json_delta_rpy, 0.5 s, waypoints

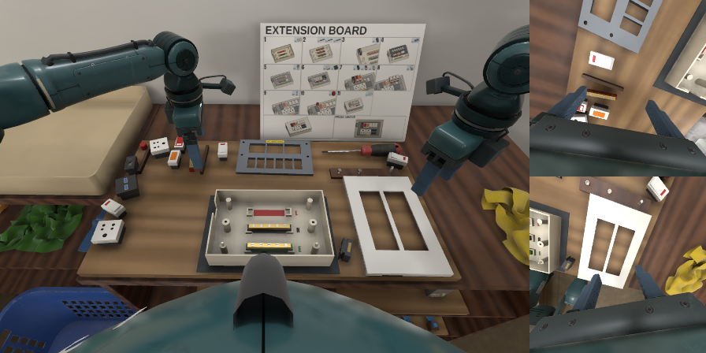R 398 -294 162, 0 -1 -100, 49 -87 1, 60. L 556 151 98, -2 -1 -100, -99 -12 2, 104. Base. Head 0 49. Camera 107 0 503, 66 0 -75, 0 -100 0

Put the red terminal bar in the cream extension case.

{"right": {"position": {"x": -0.2, "y": -0.4, "z": -0.5}}, "left": {"position": {"x": 33.2, "y": 28.9, "z": -22.7}, "rotation": {"roll": 0.0, "pitch": 0.0, "yaw": 1.0}}, "head": {"pan": -0.1, "tilt": 0.0}}
